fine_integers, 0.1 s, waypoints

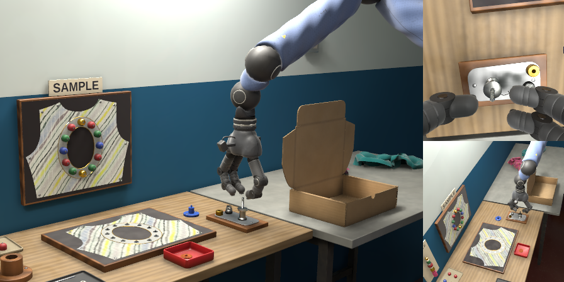R 729 37 80, 0 0 -100, 91 -41 0, 33, tips 0 -29 159, 15 27 160, -15 27 160. Camera 10 1419 526, 50 -84 -19, -86 -51 2
72863,3735,7995,-26333,-17113,37,3273,0,-2851,15868,1517,2669,16012,-1517,2676,16045

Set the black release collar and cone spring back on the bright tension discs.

74926,2854,9551,-27781,-14757,106,3274,0,-2843,15873,1517,2687,16004,-1517,2695,16037
